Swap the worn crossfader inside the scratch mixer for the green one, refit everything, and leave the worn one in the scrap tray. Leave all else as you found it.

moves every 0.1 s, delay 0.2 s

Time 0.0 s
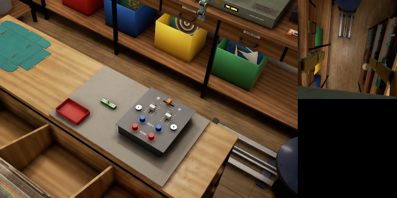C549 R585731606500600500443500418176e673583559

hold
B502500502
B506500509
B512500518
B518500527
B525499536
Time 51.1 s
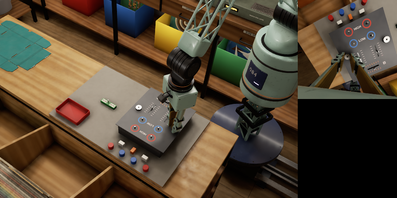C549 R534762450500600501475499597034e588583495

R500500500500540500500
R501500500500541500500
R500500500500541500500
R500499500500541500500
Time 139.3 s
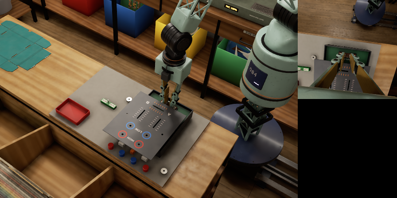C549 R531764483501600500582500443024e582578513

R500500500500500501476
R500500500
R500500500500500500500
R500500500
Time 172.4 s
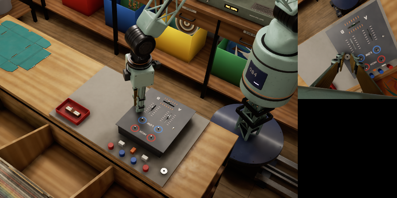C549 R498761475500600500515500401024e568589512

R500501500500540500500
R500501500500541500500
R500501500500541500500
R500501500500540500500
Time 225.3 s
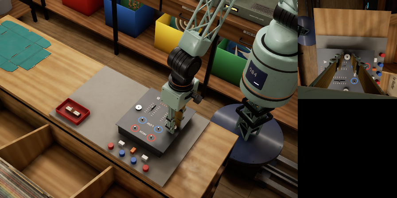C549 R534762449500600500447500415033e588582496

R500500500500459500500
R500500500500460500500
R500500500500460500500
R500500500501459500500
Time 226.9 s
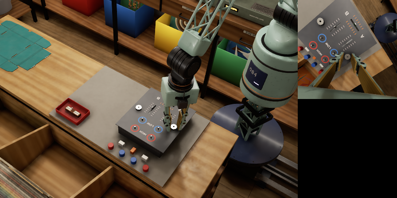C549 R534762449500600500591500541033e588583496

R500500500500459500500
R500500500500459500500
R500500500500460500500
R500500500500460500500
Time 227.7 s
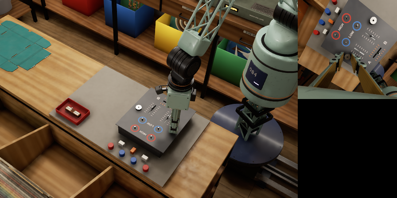C549 R534762449500600500492500600033e588583496

R500500500500470500467
R500500500500500500500
R500500500500528500500
R500500500500540500500
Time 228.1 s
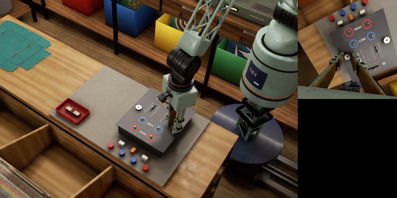C549 R534762449500600500465500594026e588583496

R500500500500542500500
R500500500500542500500
R500500499500541500500
R500500499500540500500
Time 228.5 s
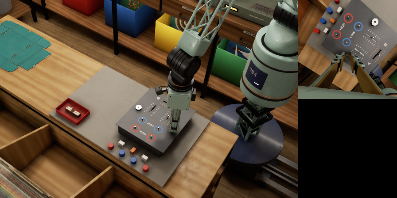C549 R534762450500600500533500594024e588583496

R500500499500540500500
R500500499500541500500
R500500499500541500500
R500500499500541500500
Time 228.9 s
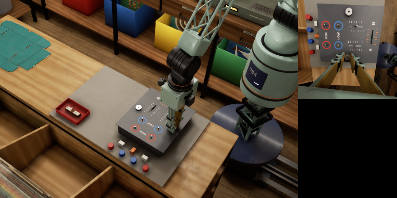C549 R534762450500600500577500564024e588583496

R500500499500540500500
R500500499500540500500
R500500499500541500500
R500500499500541500500
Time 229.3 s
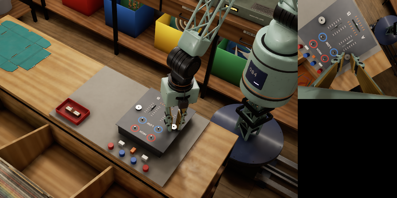C549 R534762450500600500600500501024e588583496

R500500499499540500500
R500500499499540501500
R500500499500541501500
R499500499500541500500
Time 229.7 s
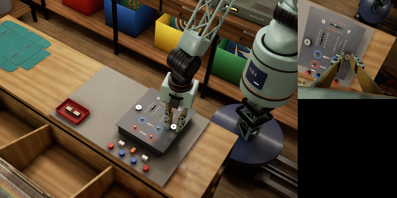C549 R534762450499600500582500443024e588582496

R499500499500541500500
R499500499499541500500
R499500499499540500500
R499500499499540500500
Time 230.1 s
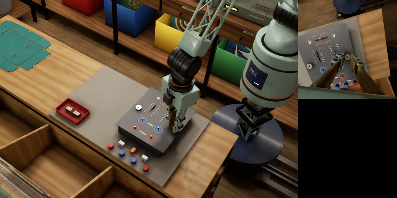C549 R534762450500600500540500408024e588583495

R499500499499540500500
R499500499499541500500
R499500499499541500500
R499500500499541501500
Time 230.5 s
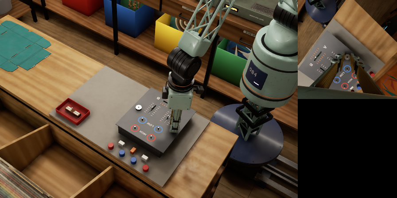C549 R534762450500600500480500402024e588583495

R499500500499541501500
R499500500499540500500
R499500500499540500500
R499500500500541500500
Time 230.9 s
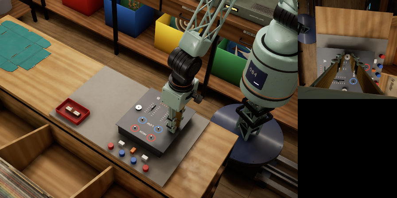C549 R534762449500600500427500431024e588583495

R500500500500541501500
R500500500500541500500
R500500500499540500500
R500500500500540500500
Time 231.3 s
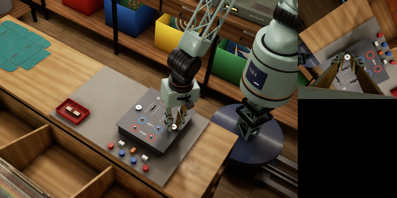C549 R534762449500600500401500486024e588583495

R500500500500541500500
R500500500500541500500
R500500500500533500500
R500500500500517500500
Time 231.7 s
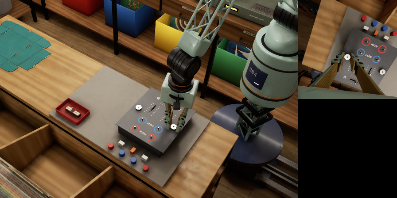C549 R534762449500600500411500546024e588583495

hold
hold
R500500500500482500510
R500500500500465500509
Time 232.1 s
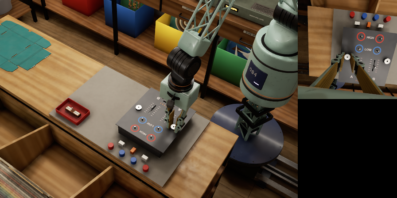C549 R534762449500600500419500559024e588583495

R500500500500459500500
R500499500500459500500
R500499500500459500500
R500500500500459500500
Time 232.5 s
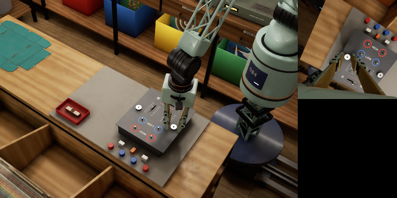C549 R534762449500600500400500499034e588583496

R500501500500460500500
R500500500500460500500
R500500500500460500500
R500500500500459500500
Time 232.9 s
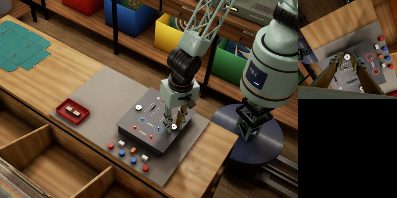C549 R534762449500600500415500448034e588583496

R500500500500459500500
R500500500500460500500
R500500500500460500500
R500500500500459500500
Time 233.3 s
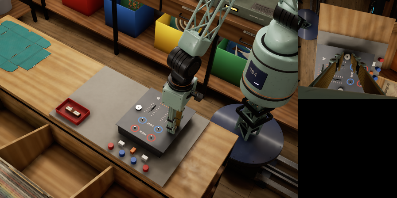C549 R534762449500600500468500405034e588583496

R500500500500459500500
R500500500501460500500
R500500500501460500500
R500500500500459500500
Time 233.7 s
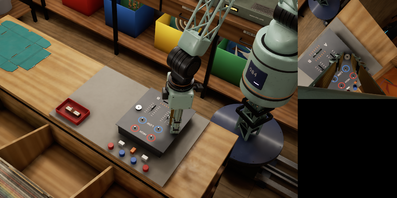C549 R534762449500600500528500404034e588583496

R500500500500459500500
R500500500500459500500
R500500500500460500500
R500500500500460500500
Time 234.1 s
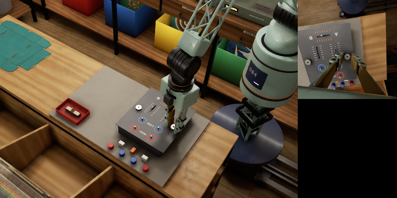C549 R534762449500600500574500433034e588583495

R500500500500460500500
R500500500500459500500
R500500500500459500500
R500500500500460500500
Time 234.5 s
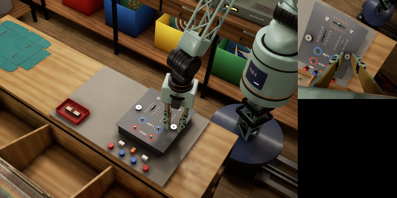C549 R534762449500600500599500488034e588583495

R500500500500460500500
R500500500500459500500
R500500500500459500500
R500500500500460500500
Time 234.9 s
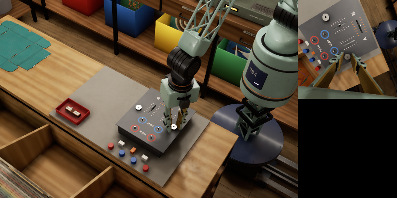C549 R534762449500600500588500548034e588583495

R500500500500460500500
R500500500500459500500
R500500500500459500500
R500500500500460500500
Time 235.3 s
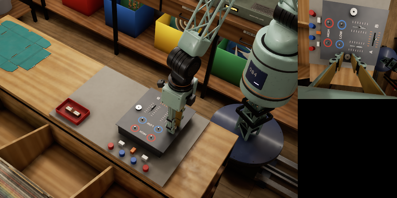C549 R534762449500600500544500590034e588583495

R500500500500460500500
R500500500500460500500
R500500500500459500500
R500500500500469500467
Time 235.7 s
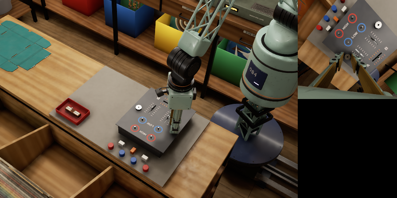C549 R534762449500600500477500597034e588583495

R500500500500500500500
R500500500500529500500
R500500500500540500500
R500500500500542500500
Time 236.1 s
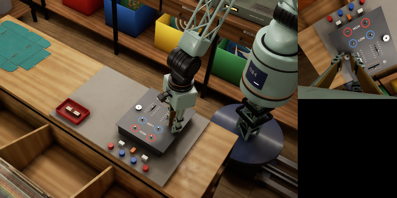C549 R534762450500600500478500598025e588583495

R500500500500542500500
R500500499500541500500
R500500499500540500500
R500500500500540500500
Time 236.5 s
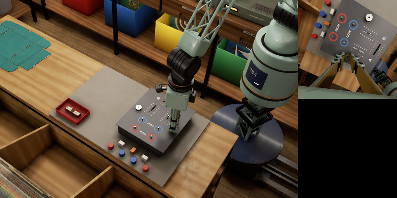C549 R534762450500600500540500592024e588583495

R500500500500541501500
R500500499500541501500
R500500499499540500500
R500500500499540500500
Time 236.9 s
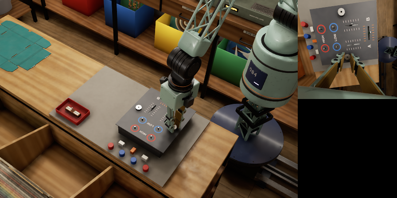C549 R534762450499600501586500552024e588583495

R500500500499541500500
R500500499500541500500
R500500499500541500500
R500500499500541500500
